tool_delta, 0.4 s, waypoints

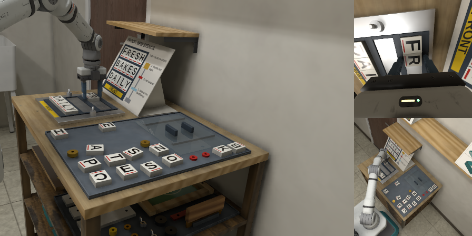R -328 399 1273, 0 100 0, 80 0 60, 56. Base. Camera 434, 3 35 94, 100 -9 0

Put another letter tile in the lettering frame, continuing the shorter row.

R496497480501500501500 B500500500
